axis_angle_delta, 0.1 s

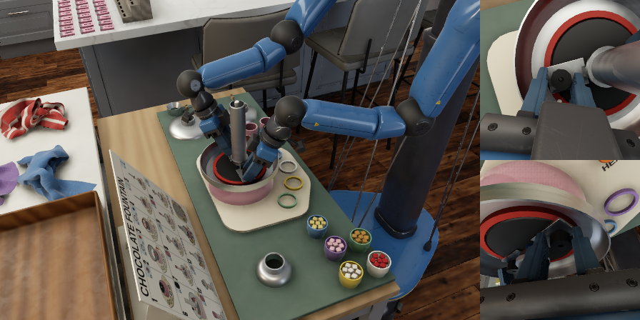R 565 -60 116, -38 27 -89, -57 -82 0, 33. L 557 62 115, 42 -20 -89, -42 -91 0, 33. Base. Camera 845 814 835, -25 -72 -64, -93 36 -3

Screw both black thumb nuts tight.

right position: 0.1 0.0 0.0; rotation: 0.00 0.00 1.00 7.5; gripper: 0.0
left position: 0.0 -0.1 0.0; rotation: 0.00 0.00 1.00 7.5; gripper: 0.0
base: 0.0 0.0 0.0
